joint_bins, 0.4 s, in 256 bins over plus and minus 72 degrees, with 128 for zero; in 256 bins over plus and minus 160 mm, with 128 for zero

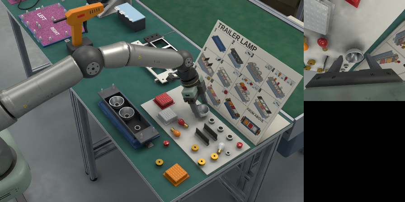R joints 3 70 -9 45 -14 52 -118, 793 -161 44, 20 -35 -91, 87 50 0, 72. Torso joints 515. Base. Camera 33 -871 1089, 42 57 -70, 81 -59 1

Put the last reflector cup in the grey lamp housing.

128 128 128 127 128 128 128 161 128 128 128 128
